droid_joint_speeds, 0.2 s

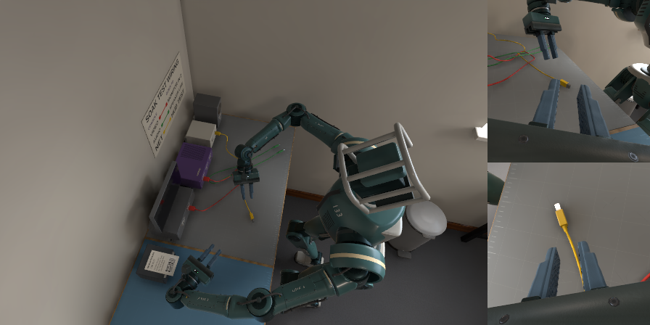R joints 84 39 -93 93 -63 67 -67, 443 -66 76, -23 52 -82, 92 40 0, 24. L joints 75 33 -96 32 -7 113 -112, 513 217 136, -40 -91 -6, -91 41 -2, 23. Torso joints 357. Base. Camera 373 539 1271, 9 -54 -84, -98 -21 4

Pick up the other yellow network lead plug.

[-0.11, -0.26, 0.01, -0.10, -0.01, 0.08, -0.30, 0.78, 0.00, 0.01, 0.00, 0.01, 0.00, -0.01, 0.00, 0.79, 0.000, 0.000, 0.000, 0.00]
